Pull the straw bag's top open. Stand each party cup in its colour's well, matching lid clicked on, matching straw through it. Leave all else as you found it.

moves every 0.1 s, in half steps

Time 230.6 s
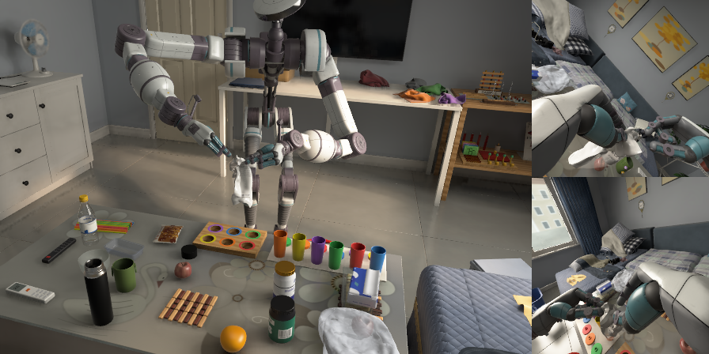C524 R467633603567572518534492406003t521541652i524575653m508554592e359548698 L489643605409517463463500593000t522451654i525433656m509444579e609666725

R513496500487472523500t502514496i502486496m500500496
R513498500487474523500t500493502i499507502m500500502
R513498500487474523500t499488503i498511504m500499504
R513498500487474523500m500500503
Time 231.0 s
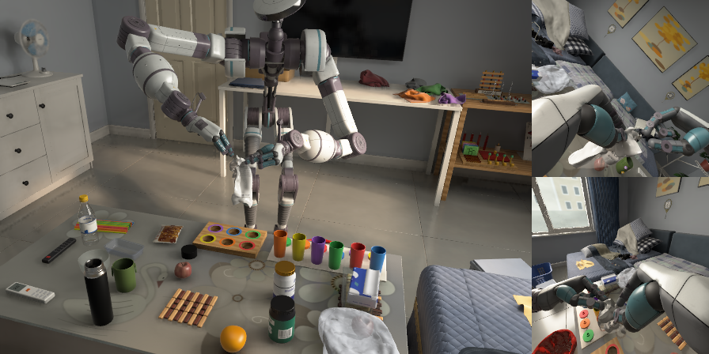C524 R469633603550584522553490416001t522542652i524575654m509554591e365540692 L489643605409517463463500593000t522451654i525433656m509444579e609666725

R515496501489474524500m500500502e528470476
R515496501489472524500i500501500e525480477
R513498500487472523500e525480479
R513498500487474523500e522486481
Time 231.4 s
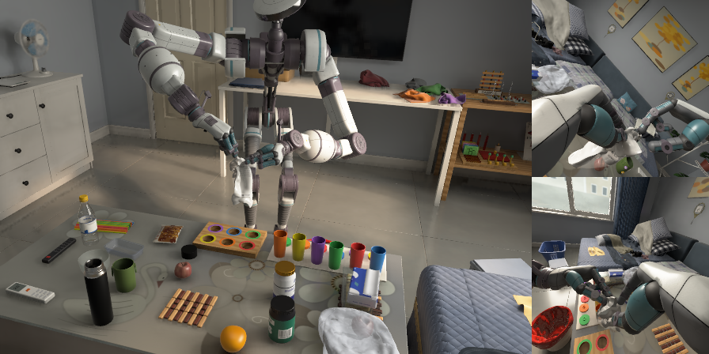C524 R471633603530593522570494429008t522538653i523578655m509554593e371535687 L489643605409517463463500593000t522451654i525433656m509444579e609666725

R514498503488476521500e520492482
R513502505489476519500e516494485
R509508503493482514500e514502484
R506516502497490509500e506510489
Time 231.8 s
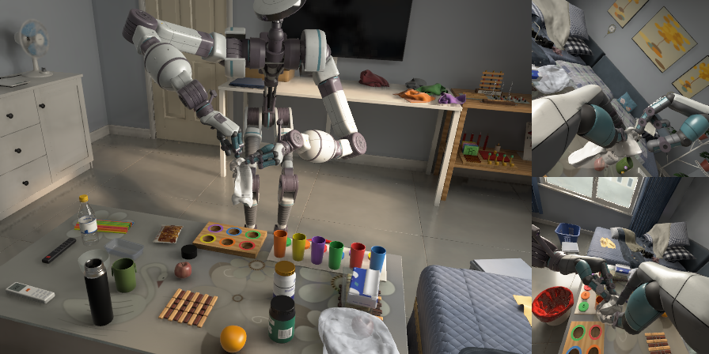C524 R473634604514597518582499442008t522538653i523578655m509554593e374534683 L489643605409517463463500593000t522451654i525433656m509444579e609666725

R504520500e500516494
R502524501e497518497 L500500500
R500522500e497518497
R500518500
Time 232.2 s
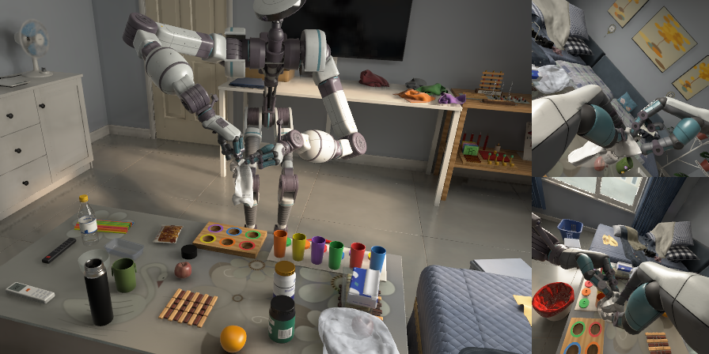C524 R473638604512598517582500443008t522538653i523578655m509554593e374538682 L489643605409517463463500593000t522451654i525433656m509444579e609666725

R499514502
R502510501
R500506500
R500502500
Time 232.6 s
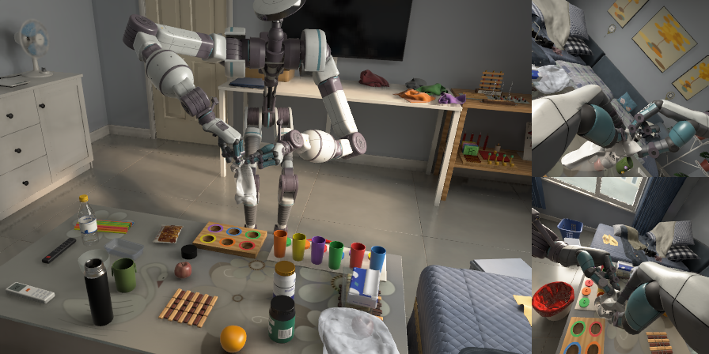C524 R473641604512598517582500443008t522538653i523578655m509554593e375539681 L489643605409517463463500593000t522451654i525433656m509444579e609666725

hold
hold
hold
hold
R502502501i500499500
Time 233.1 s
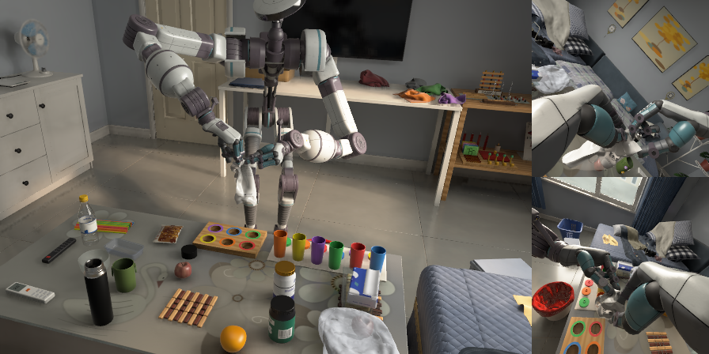C524 R473641604512598517582500443008t522538653i523578655m509554593e374539682 L489643605409517464463500593000t522451654i525433656m509444579e609666725

R503502499t500504500i501496500
R503504499i501495500
R503502497t500504500i501495500
R503502499t500504500i500495500
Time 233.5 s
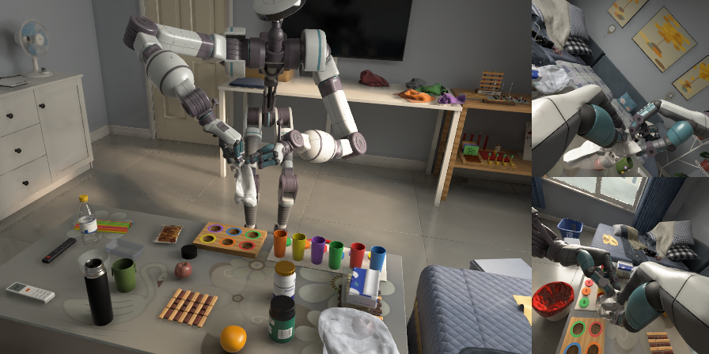C524 R474641604512598517582500443002t522541653i524574655m509554593e375539681 L489643605409517463463500593000t522451654i525433656m509444579e609666725

R503502499i500495500
R503504499t499504500i500495500
R503502499t500504500i501495500
Rt500504500i501495500
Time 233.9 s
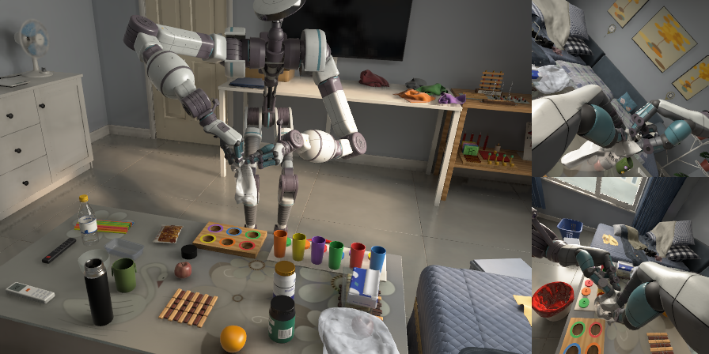C524 R474642603512598517582500443000t521545653i525568655m509554593e375539680 L489643605409517463463500593000t522451654i525433656m509444579e609666725

Rt500504500i501494499
Rt500504500i501494499
Rt500505500
Rt500503499i500498499
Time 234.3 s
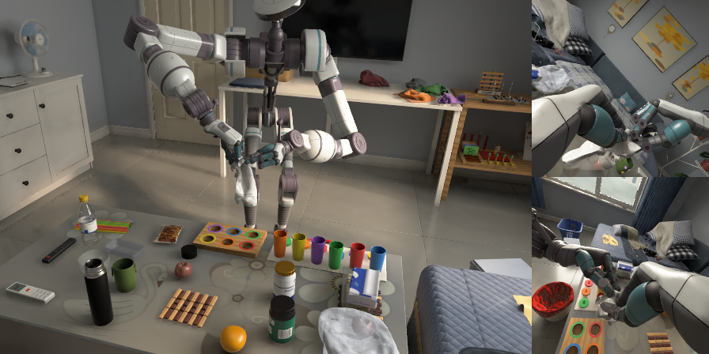C524 R474642603512598517582500443000t521546654i525566655m509554593e376539680 L489643605409517464463500593000t522451654i525433656m509444579e609666725

Rt501516495i502485495m500500498
Rt503529489i505473488m500499496
Rt505539483i507464482
Rm500500496
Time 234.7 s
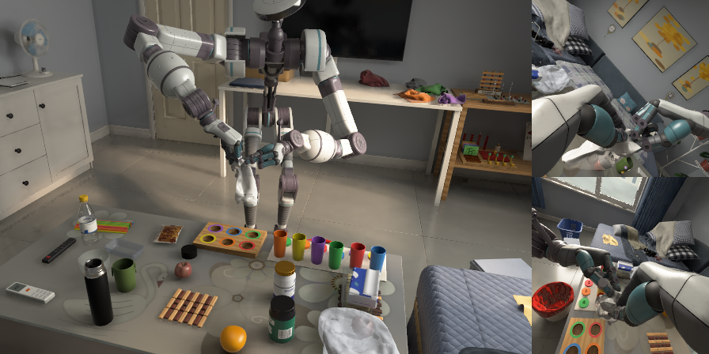C524 R474642603512598517582500443000t521548654i525565655m509553590e375539680 L489643605409517464463500593000t522451654i525433656m509444579e609666725

Rm500500496
R496498500m500500496 L503500499
R491498501m500500496 L506500500
R487496501m500500496 L510500502
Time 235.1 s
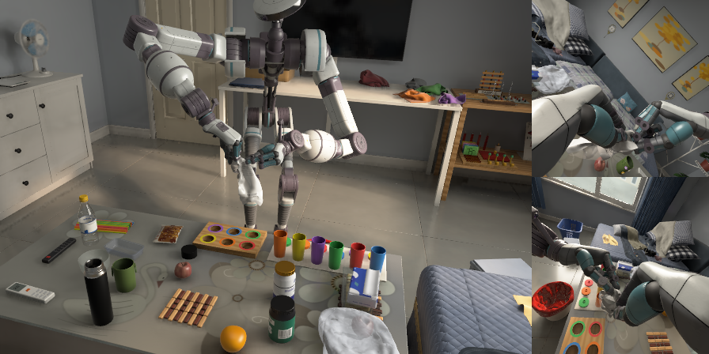C524 R473641603512598517582500443000t521548654i525565655m509554585e375539681 L489643605408517464463500593000t522451654i525433656m509444579e609666725

R484496503m500500496 L510500502
R482494502m500500496 L511500500
R482496502m500501497 L511500500
R487498501 L508500501
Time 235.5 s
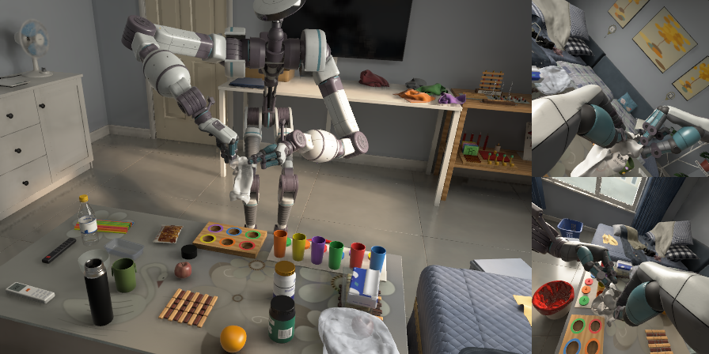C524 R470640604512598517582500443000t521548654i525565655m509554580e372540683 L492643605408517464463500593000t522451654i525433656m509444579e611665725

R491498501m500502498 L506500500
hold
hold
hold
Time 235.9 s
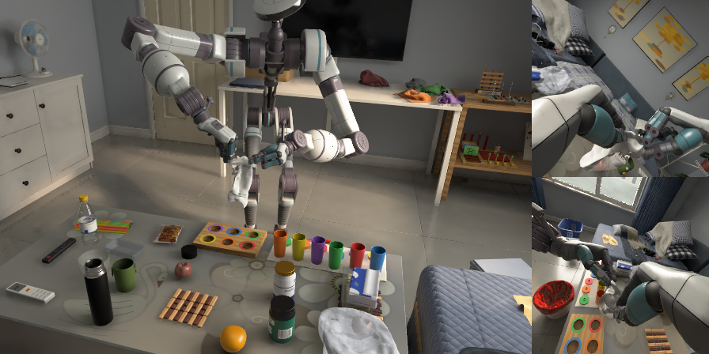C524 R469640604512598517582500443000t521548654i525565655m509556578e372540684 L492643605408517464463500593000t522451654i525433656m509444579e612665726

hold
L502500501
R497500501 L504500501
R494500500 L506500500
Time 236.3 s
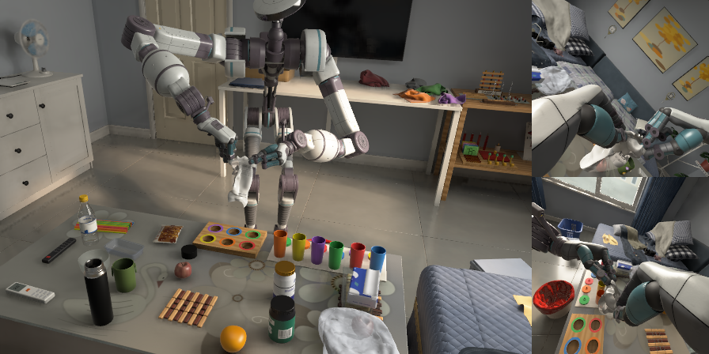C524 R469640604512598517583500443000t521548654i525565655m509556578e372540684 L492643606408517464463500593000t522451654i525433656m509444579e612665726

R489498500 L508500501
R487498501 L511500500
R487498501 L511500500e515494499
R487498500 L511500500
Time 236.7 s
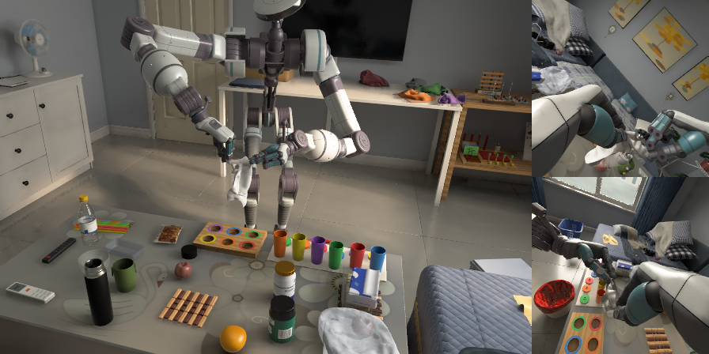C524 R467640605512598517583500444000t521548654i525565655m509556578e371540685 L493643606408517464463500593000t522451654i525433656m509444579e613665726

L511500500
hold
hold
hold
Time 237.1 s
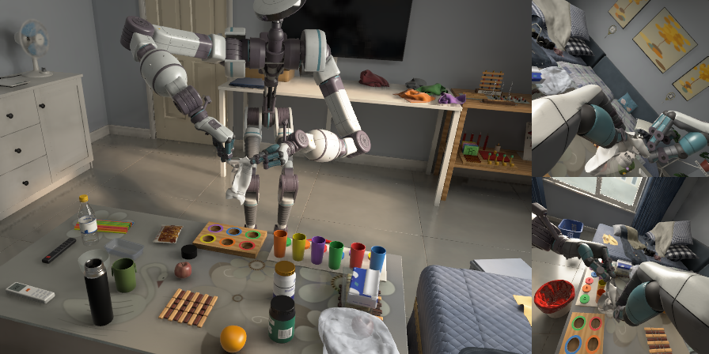C524 R467640604512598518583500444000t521548654i525565655m509556578e370541686 L494643606408517464463500593000t522451654i525433656m509444579e614664726

hold
hold
hold
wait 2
Rt504536484i506465482
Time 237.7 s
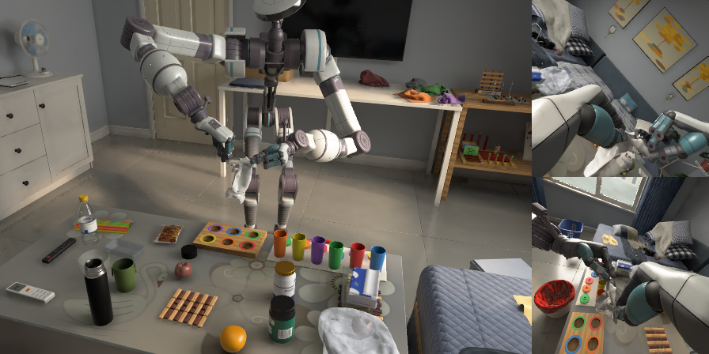C524 R467640604512598518583500444000t521548654i525565655m509556578e370541686 L494643606408517464463500593000t522451654i525433656m509444579e614664726

Rt503525490i504476489m500499503
Rt501502497i499502499m500498509
Rt500486499i497516499m500499509
Rt500483500i497518499m500500508
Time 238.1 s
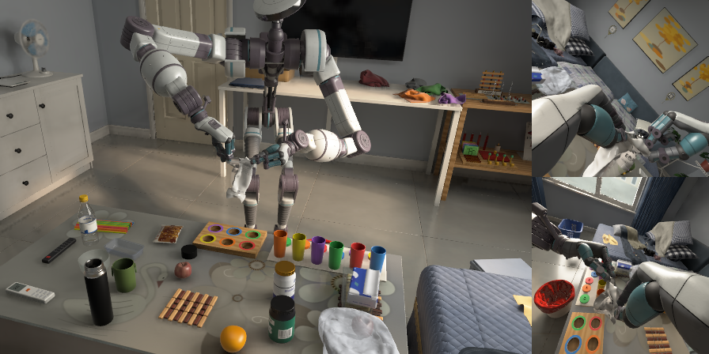C524 R466640604512598517583500443000t521548652i525570655m509554586e370541686 L494643606408517464463500593000t522451654i525433656m509444579e614664726

Rt500483501i498518499m500500507
R500500500t500493501i499508500m500499504
Ri500501500m500500503
Ri500498500
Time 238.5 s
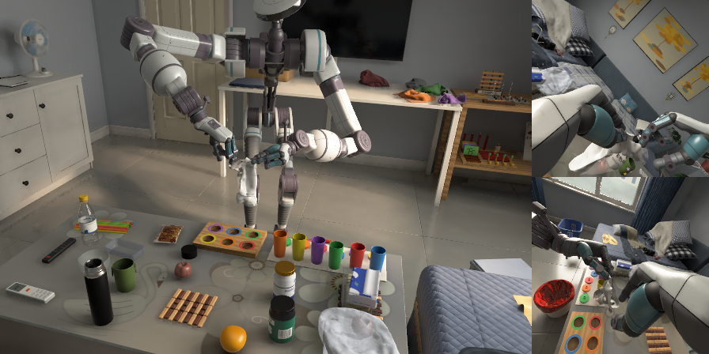C524 R466640604512598517582500443017t521532653i523586654m509554592e370541686 L495643606409517463463500593000t522451654i525433656m509444579e614664726

R501492498t500501500i500498500
R499482497t500498499i500501500e493504506
R496468494t500494499i499505500
R492458493t500493500i499506500
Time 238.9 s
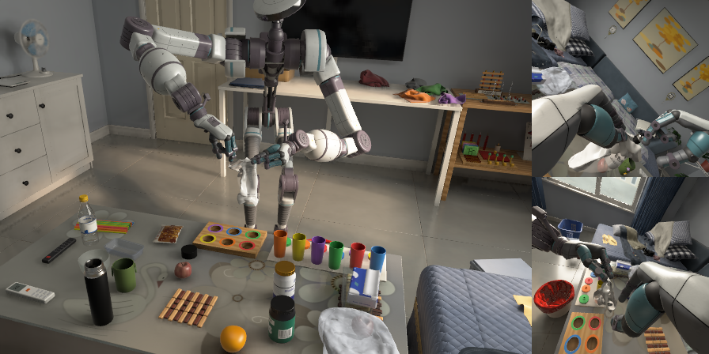C524 R466636604512598517582500443019t521530653i523586654m509554593e369541687 L495643606409517464463500593000t522451654i525433656m509444579e614664726

R488448487501502498500
R477448481500506496500e480512520
R460460470502510490500e472532524
R441476463504516484500
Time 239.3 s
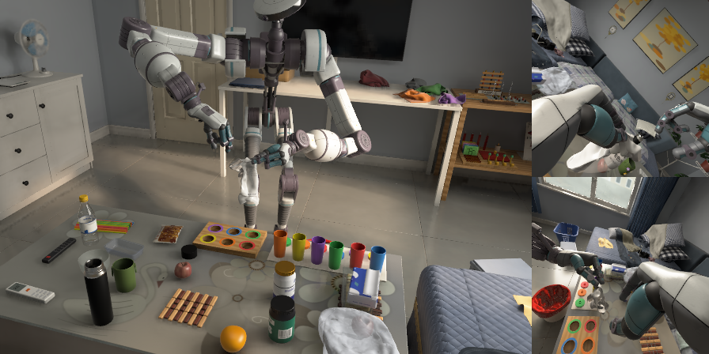C524 R461626600516597517580497440026t521525653i522590654m509554593e365542691 L495643606408517464463500593000t522451654i525433656m509444579e614664726

R426490453504522478500
R417500448503526475500 L499500497
R411506446503528474500 L498500489
R410506445503528474500 L497502473
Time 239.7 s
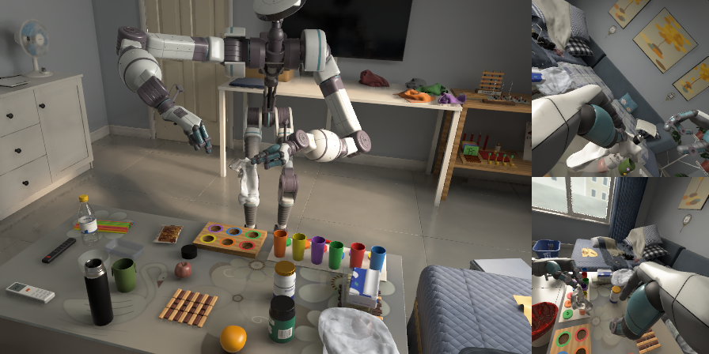C524 R445624589535592515567486427026t521525653i522590654m509554593e359552696 L494643605409517464463500593000t522451654i525433656m509444579e614664725

R410508445504528472500 L495506449
R411508446504528472500 L494508430e483482449
R411510446503528474500 L493508410e480474435
R413508446503528475500 L492508397e472470427
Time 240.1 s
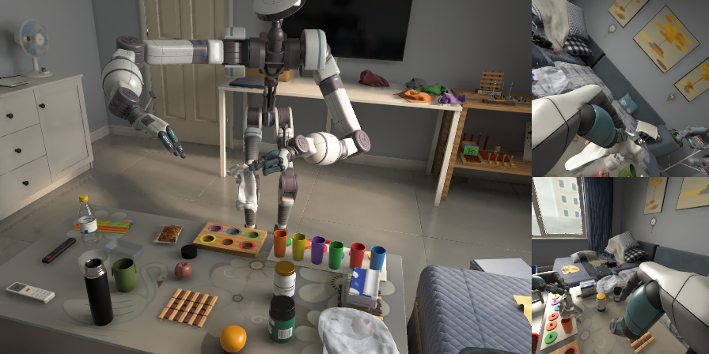C524 R426625577556583509547478414026t521525653i522590654m509554593e357561699 L493644591408517464463500593000t522451654i525433656m509444579e610660715

R422508452504526478500 L492510390e467468424
R434506460503522480500 L492510390e464466425
R455504472501516485500 L491510392e462462426
R473502481500510489500 L491508392e457456426
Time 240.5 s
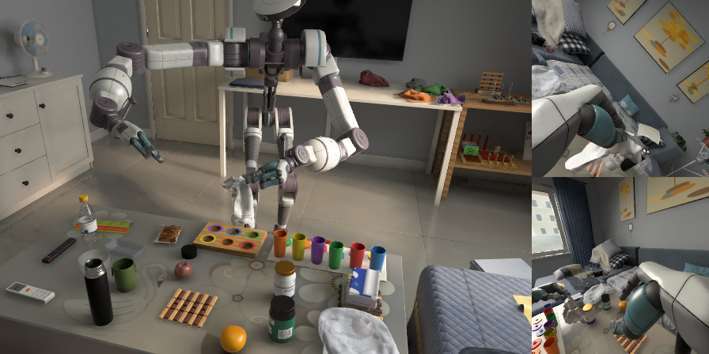C524 R412626568568573501529474408026t521525653i522590654m509554593e357567699 L491646567408517464464500593000t522451654i525433656m509444579e603653699

R488502491500506496500 L493510393e455452426
L492510390
L492510390
R500498500 L491510392
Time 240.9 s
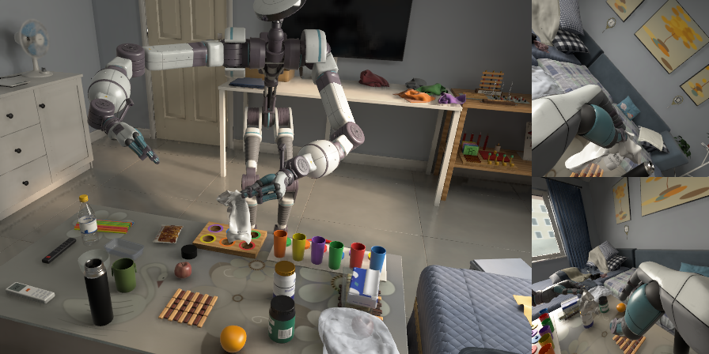C524 R411626566569572499526474407026t521525653i522590654m509554593e357568699 L489648544408516464464500593000t522451654i525433656m509444579e593641682

L492512401503496497500
L491512409505492493500
L492516424507486486500
L492520441511482483500
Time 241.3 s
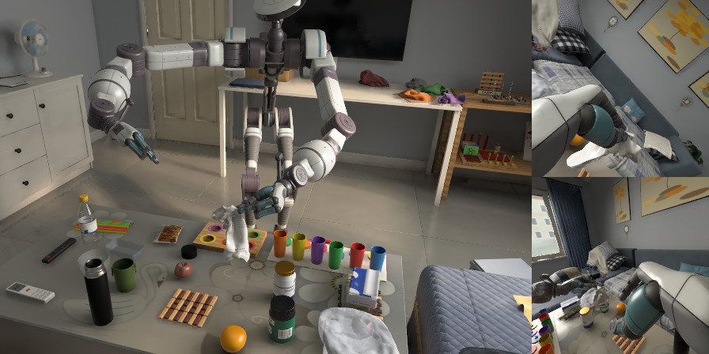C524 R411626566569572499526474407026t521525653i522590654m509554593e357568699 L488651524411521461460500592000t522451654i525433656m509444579e578628669

L493522457514478480500e440484484
L492522465515474476500e440488488
L492524469516472474500e433486490
L492526471516474474500
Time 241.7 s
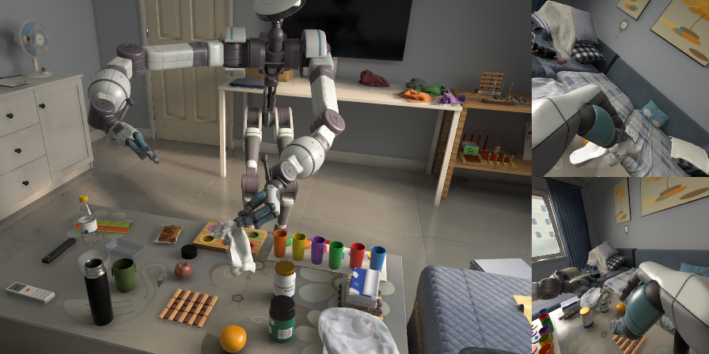C524 R411626566569572499526474407026t521525653i522590654m509554593e357568699 L487656516423539450445498584000t522451654i525433656m509444579e566624666

L491530473515476476500
L491540479515478478500e425458483
L495552492511482483500e439462486
L499560502507488488500e453474493
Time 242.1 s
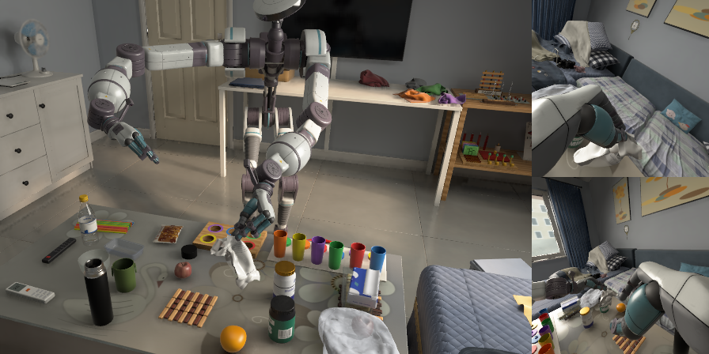C524 R411626566569572499526474407026t521525653i522590654m509554593e357568699 L486665511437554444433499575000t522451654i525433656m509444579e551616663

L502570518505492493500e482500502
L503574533e511524511
L506574547e538546518
L503568555e550556525
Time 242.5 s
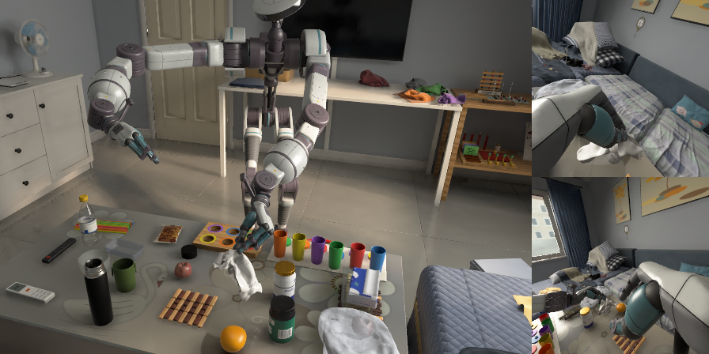C524 R411626566569572499526474407026t521525653i522590654m509554593e357568699 L487680517441557443431500572000t522451654i525433656m509444579e552620665

L503566561e553558528
L504562563e552556532
L503560565e547552535
L503562565e542552535
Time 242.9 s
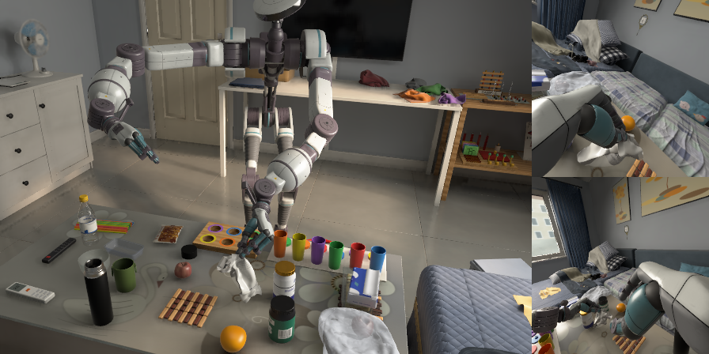C524 R411626566569572499526474407026t521525653i522590654m509554593e357568699 L488694531441557443431500572000t522451654i525433656m509444579e563633671

L503562565e536548535
L504562563e532544535
L504560559503500497500
L502560556507502492500
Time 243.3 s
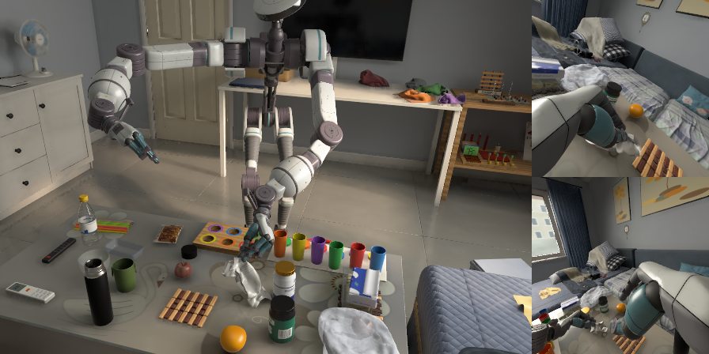C524 R411626566569572499526474407026t521525653i522590654m509554593e357568699 L489707544442558444431500572000t522451654i525433656m509444579e570642679

L502554552514502486500
L501552548518500481500e506504502
L498548540522500476500
L497546535525500473500
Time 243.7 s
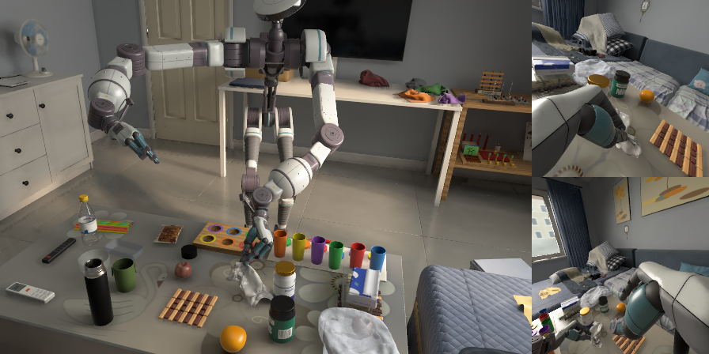C524 R411626566569572499526474407026t521525653i522590654m509554593e357568699 L489719555450572451431501572000t522451654i525433656m509444579e571644680

L499542532526500476500
L500536528522500481500
L499526521516500485500
L497516514511500489500
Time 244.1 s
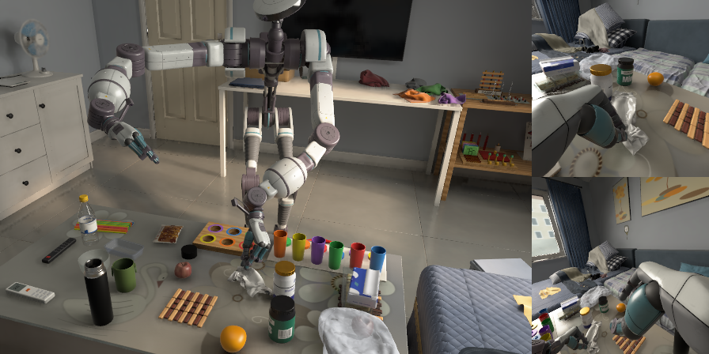C524 R411626566569572499526474407026t521525653i522590654m509554593e357568699 L490727562461585463431500572000t522451654i525433656m509444579e566643679

L500508506
hold
hold
hold
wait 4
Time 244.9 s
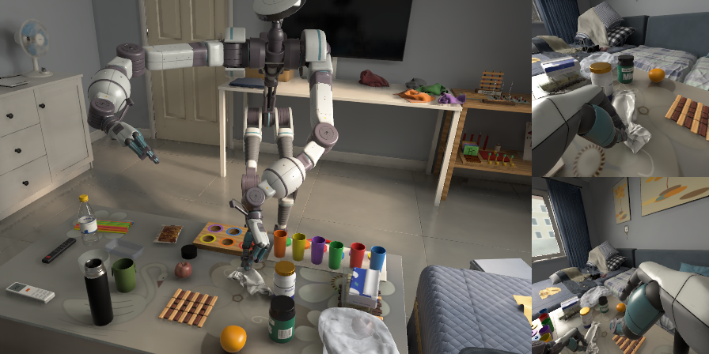C524 R411626566569572499526474407026t521525653i522590654m509554593e357568699 L490728562464586465431500572000t522451654i525433656m509444579e565643679

Lt503473488i505528487m500501502
Lt501495496i501505496m500502508
Lt500515499i498485499m500500509
Lt500519500i498479500m500500512
Lt499521501i497479500m500500507
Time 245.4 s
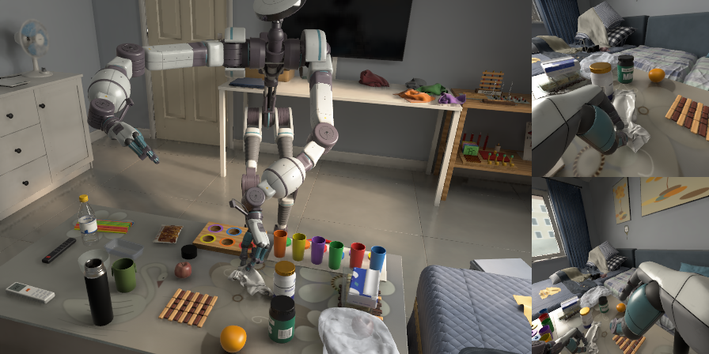C524 R411626566569572499526474407026t521525653i522590654m509554593e357568699 L490728562464586465431500572007t522461653i524422655m509445588e565643679

Lt500510501i499491500
Lt500502500i499500500m500500501
Li500502500
L502494501
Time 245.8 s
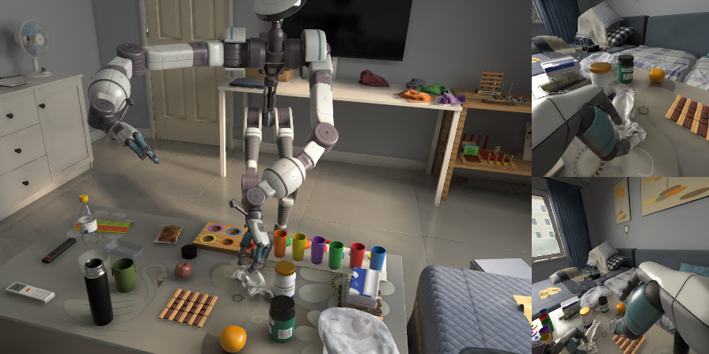C524 R411626566569572499526474407026t521525653i522590654m509554593e357568699 L490728562464586465431500572020t522470653i522414655m509445593e565643679

L503486503e515492495
L508474507t500504500i500496500
L512462509t500505500
L516450514i499496500
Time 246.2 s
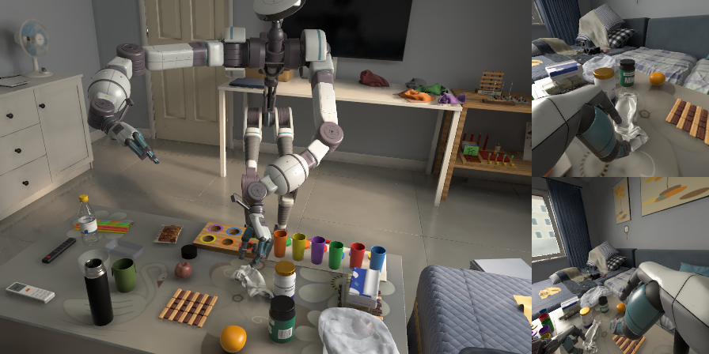C524 R411626566569572499526474407026t521525653i522590654m509554593e357568699 L491721564464586465431500572025t521474653i522411655m509445593e571642679

L519440518e557488496
L523430524e565484497
L526424527e566482499
L528422534503502499500e570482502
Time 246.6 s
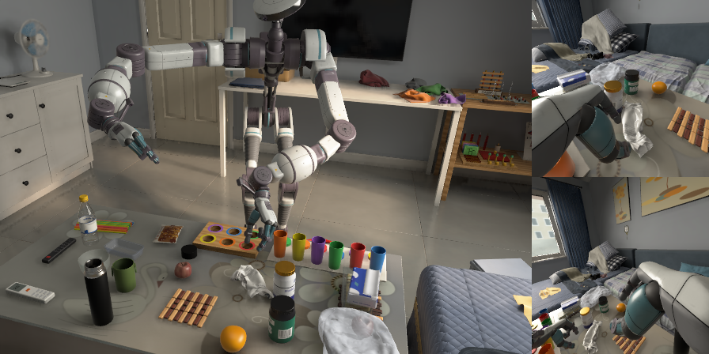C524 R411626566569572499526474407026t521525653i522590654m509554593e357568699 L497706570464586465431500572027t521475653i522409655m509445593e584639679

L529422536501504498500e570480502
L529432532501510496500e566476501
L525446524503516493500e558472498
L519466518504524489500e548470497
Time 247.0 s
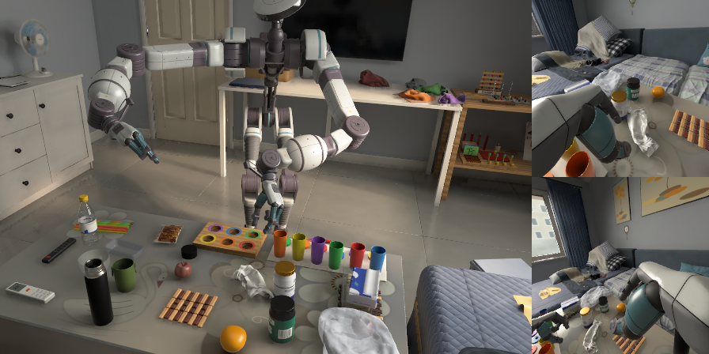C524 R411626567569572499526474407026t521525653i522590654m509554593e357568699 L502693576465588468437503578027t521475653i522409655m509445593e598635679

L515482512503530486500e543470495
L512490507503534486500e539468493
L510496508503534486500e534468494
L511492506501534485500e531464492
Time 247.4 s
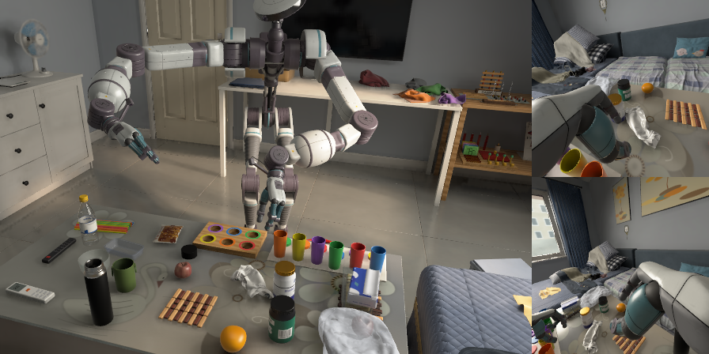C524 R411626566569572499526474407026t521525653i522590654m509554593e357568699 L505691578468592478458507591027t521475653i522409655m509445593e606628678

L508494507503536486500e529464492
L509494505504534484500e527464491
L508494507504534484500e523464489
L509492505501534485500e523462489
